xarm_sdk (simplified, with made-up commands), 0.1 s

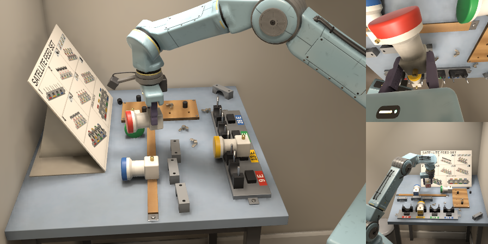R 703 145 126, 0 -1 -100, 78 -63 1, 43. Base. Camera -3 929 692, 53 -69 -49, -80 -61 -1
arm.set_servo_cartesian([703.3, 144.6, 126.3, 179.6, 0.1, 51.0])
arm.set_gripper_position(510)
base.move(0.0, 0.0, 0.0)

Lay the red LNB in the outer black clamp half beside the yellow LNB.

arm.set_servo_cartesian([659.2, 136.6, 145.1, 179.8, 0.3, 49.2])
arm.set_gripper_position(393)
base.move(0.0, 0.1, 0.0)
